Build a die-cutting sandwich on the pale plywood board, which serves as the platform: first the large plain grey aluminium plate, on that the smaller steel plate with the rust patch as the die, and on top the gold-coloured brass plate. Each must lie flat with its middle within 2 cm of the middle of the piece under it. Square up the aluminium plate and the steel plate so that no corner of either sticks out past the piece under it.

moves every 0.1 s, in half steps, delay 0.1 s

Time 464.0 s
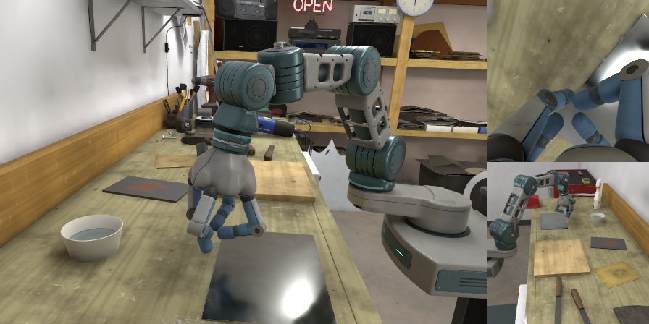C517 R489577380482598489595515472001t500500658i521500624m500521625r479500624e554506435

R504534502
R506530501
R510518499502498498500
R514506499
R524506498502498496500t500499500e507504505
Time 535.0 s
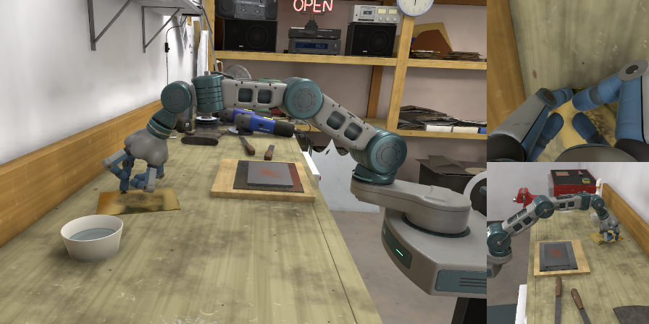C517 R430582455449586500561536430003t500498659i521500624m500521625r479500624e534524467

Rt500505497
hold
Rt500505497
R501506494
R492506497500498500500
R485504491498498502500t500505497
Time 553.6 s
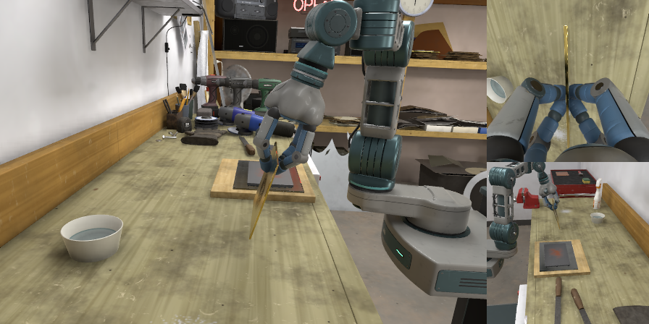C517 R513549412469595502561521424003t500490655i511500656m500512653r490500655e580492459

R466476590500498500500i463498470m498470478r537498467
R471482593i463498470m498471478r537498467
R475490595i463498470m498471478r537498467
R481496596498498502500i463497470m498471478r536498467
R487496598t499524482i463497470m498471479r537498467e526500562
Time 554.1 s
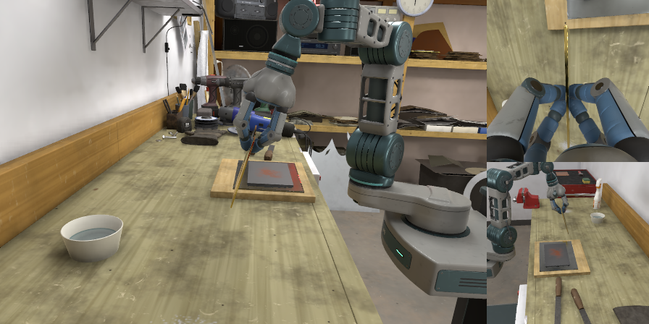C517 R505546436470595502562521425003t500490655i511500656m500512653r490500655e584491471

R491494599t499524482i463497470m498471479r537498467
R497494599500498502500t499524482i463497470m498471479r537497467
R501496596500498504500t499524482i463497471m498471480r537497467
R507496598t499524482i463497471m498472480r537497467
R513496599500498504500i463497470m498472479r537497466
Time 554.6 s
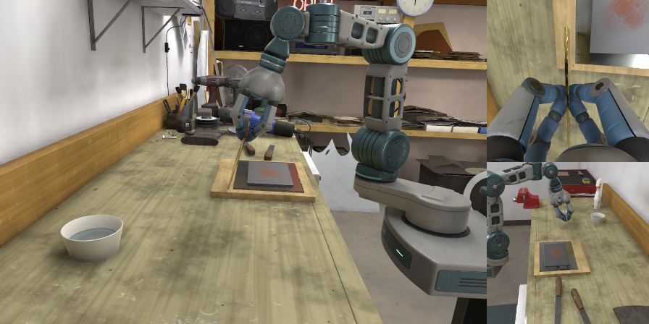C517 R503546464468595501563522426003t500490655i511500656m500512654r490500655e592491484

R519496597i463497471m498472480r537497466
R523494596500498504500i463497471m498472480r537497466
R529494596t499525481i464497471m498472480r537497465
R530498588502498504500t499525481i464497471m498472480r537497465
R521510554t499525481i464497471m498472480r537497465
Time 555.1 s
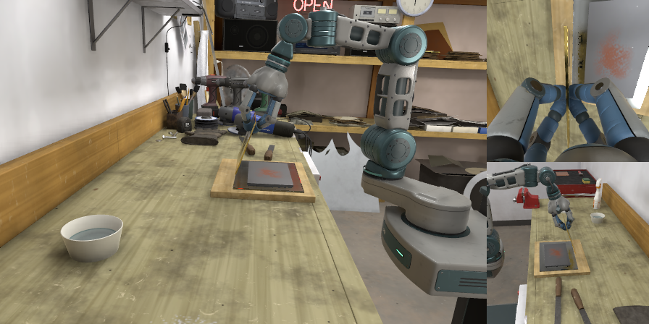C517 R508546487466594500564523427003t500490655i512500656m500512654r490500655e603491491

R510522519t499525481i464496471m498473480r537497465
R508526499500500502500t499525481i464496472m497473481r537497466
R516524497501500506500t499525481i464496472m497473481r537497465
R536518499499500512500t499525481i464496472m497473481r537497465
R550516499500500518500t499525481i464496472m497473481r538497465
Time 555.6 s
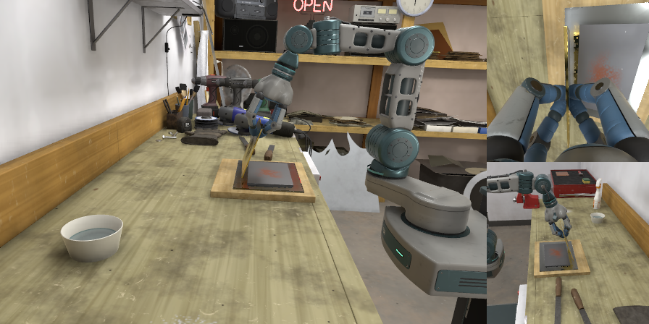C517 R512553491463593501564526428003t500490655i512500656m500512654r490500655e611491493

R560518498500502520500t499525481i464496472m497473482r538497465
R558524499500500520500t499525481i464496472m497474482r538497465
R552532497501500516500t499525481i464496473m497474482r538497465
R544538500501500512500t499525481i464496473m497473482r538497465e556510521
R538538498t499525481i464496472m497473481r538497465
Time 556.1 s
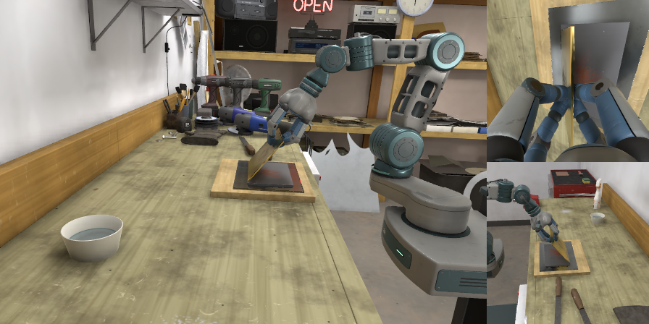C517 R525559491447585502558537428003t500490654i512500657m500513654r491500654e632494498

R534538499t499525481i464496472m497472481r538496465
R520528498t499525481i463496470m497471479r538497464
Rt499525481i462496470m497470478r538497465
Rt499525481i462496470m497470478r538497465
Rt499525481i462496470m497470478r538496465
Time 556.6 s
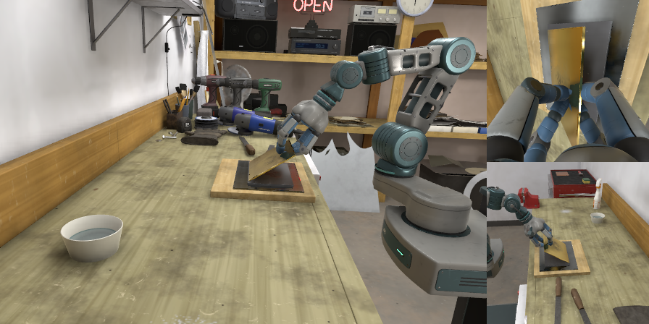C517 R530564491442582502555541427005t500490654i513500658m500515656r490500654e637496500

Rt499525481i462496470m497470478r538496465
R506514499t500513491i479497487m498483490r522498484
R508518499t500500501i501500500m500501500r500500501
R508520499t500498500i502500500m500502500r498500500
R506520499t500496500i504500499m500504499r496500500
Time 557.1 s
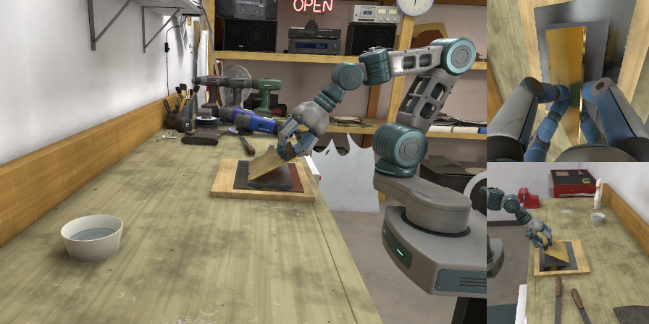C517 R531565491443582502556540427011t500488655i518500659m500518657r489500655e637496500

R504516500t500488500i510500498m500509499r488500500
R504514502t500476502i519500497m500519499r476500501
R502512500t500476502i520500497m500521499r473500502e488486501
R504510500t500487502i517500498m500519500r485500502
R506510499t500498501i510500498m500512499r496500501
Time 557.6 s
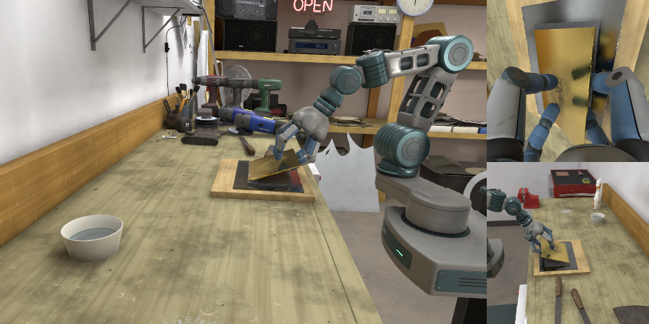C517 R532569491447585502558538428058t500463656i539500656m500540656r463500656e635494500

R502508500i504500499m500506500r502500501
R504508500i499500500m500501501
R506508499i495500500m500497500
R508508499i492500501m500491501e502494502
R510504499i493500501m500490500
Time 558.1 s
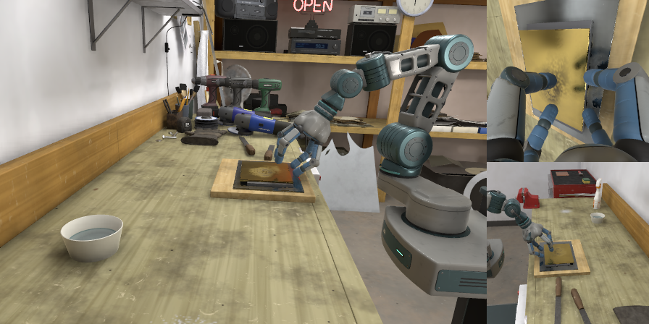C517 R533572491447585502558538428059t500465657i541500656m500544657r465500657e636494500

R514502499i494500501m500491500
R514500499m500495500e512496501
R514500501
R516500501
R512500499
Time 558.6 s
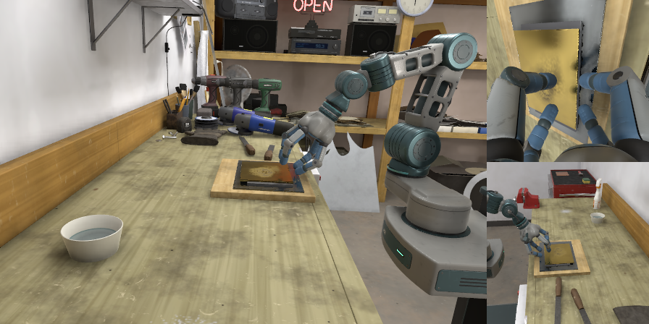C517 R537572491447585502558538428051t500465657i535500657m500535657r465500657e639493501

R512500499
R514488501e516496497
R512470501e520496494
R504452500499500494500
R490442499499500486500
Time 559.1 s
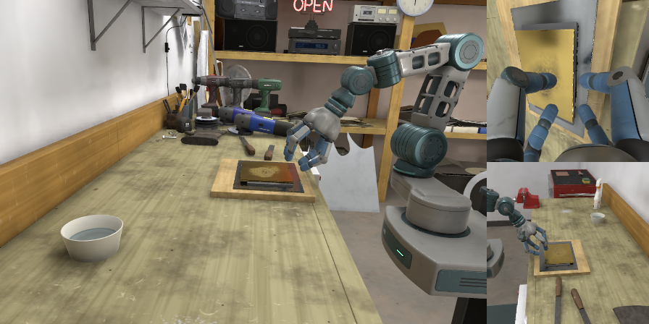C517 R540566491448585502558537428051t500465657i535500657m500535657r465500657e643493501

R478436500498500480500
R474434500500500476500
R478448500500500480500
R486476499499500488500
R496494500500500496500
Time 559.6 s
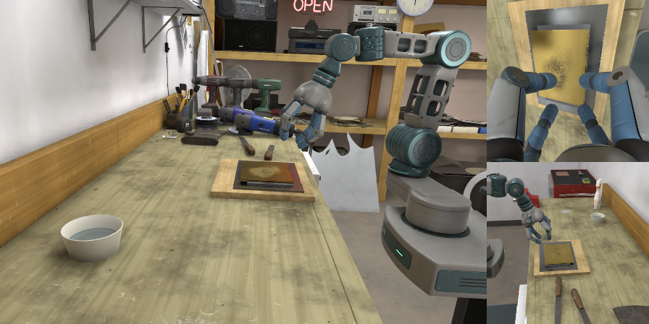C517 R536553491462593501563526427050t500465657i535500657m500535657r465500657e632491499

hold
hold
R498458500t500493500i507500500m500506500r493500500
R500412500t500481500i519500500m500518500r481500500
R500390500t500470500i530500500m500530500r470500500
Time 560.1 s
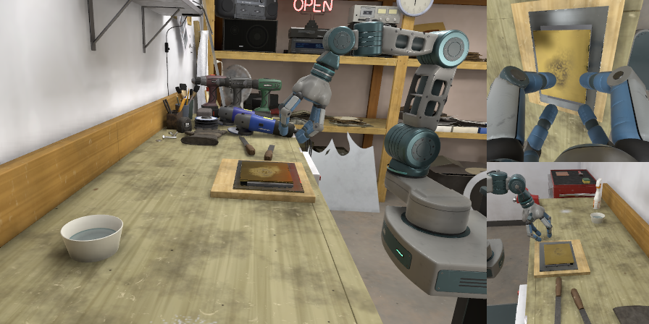C517 R536544491462593501563527427063t500459657i541500657m500540657r459500658e631492499

R498400500t500464500i537500500m500537500r464500500
R498438498t500463500i539500500m500540500r461500500
R500478496t500471500i533500500m500533500r467500499
Rr479500499
Rt500492499
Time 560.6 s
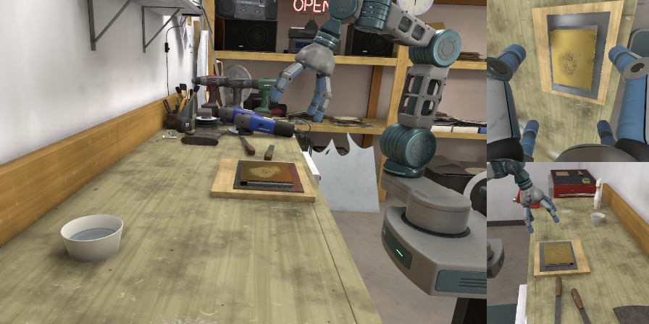C517 R536530490462593501563526427160t500409658i591500658m500591658r409500658e626491499

hold
Rt500499500
hold
hold
hold
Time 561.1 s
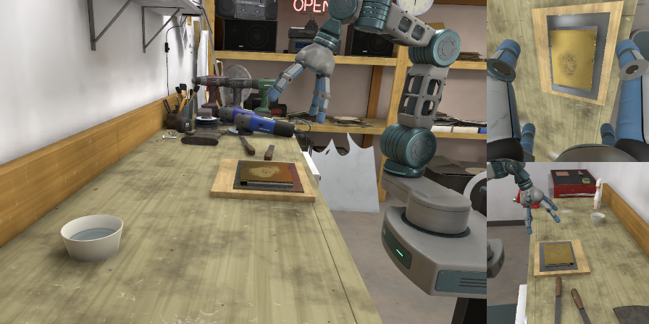C517 R535531490462593501563526427160t500406658i594500658m500594658r406500658e626491499

hold
hold
hold
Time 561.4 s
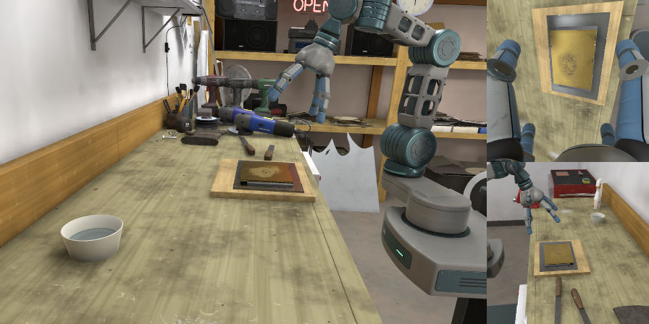C517 R535531490462593501563526427160t500407658i594500658m500594658r406500658e626491499

hold
hold
hold
hold
hold
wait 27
done
